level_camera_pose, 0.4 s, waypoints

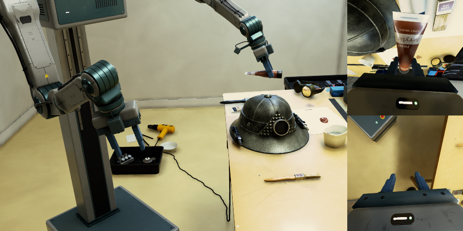R -147 457 878, 22 97 12, 97 -22 4, 53. L 366 476 1498, 38 91 -16, 27 6 96, 35. Camera 648, -3 39 92, 100 7 0
R463614470522597512597478504053 L592619625538591484527506596035

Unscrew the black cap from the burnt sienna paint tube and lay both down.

R469611476535592519589474462053 L574607600528586457570512570034
